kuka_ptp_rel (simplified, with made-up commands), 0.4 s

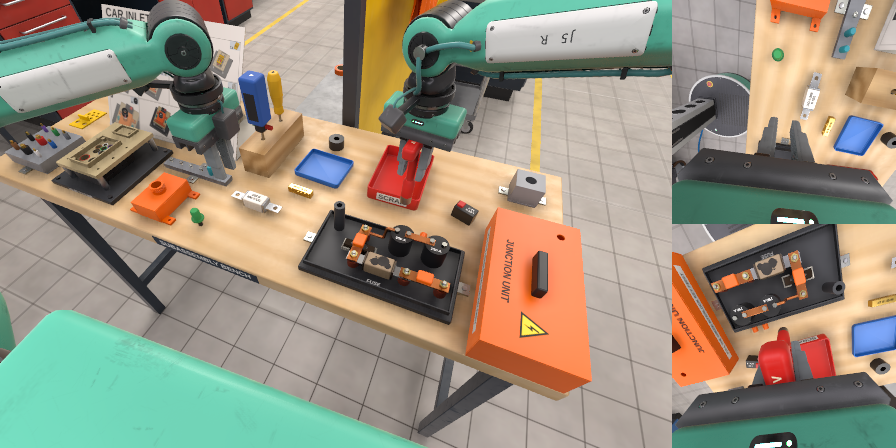R joints 117 7 -116 87 -61 72 80, 577 42 173, 0 -1 -100, 19 98 -1, 21. L joints 96 70 -87 119 96 -96 -44, 483 354 169, 0 0 -100, 100 -6 0, 18. Torso joints 660. Base. Camera 129 27 546, 60 21 -77, 32 -95 0

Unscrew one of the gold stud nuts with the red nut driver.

R: PTP_REL {A1 2.37, A2 -6.21, A3 -0.50, A4 1.15, A5 3.50, A6 -3.08, A7 24.01}
R: GRIP(0.0)
L: PTP_REL {A1 0.02, A2 -0.22, A3 -0.01, A4 -0.04, A5 0.00, A6 -0.06, A7 0.18}
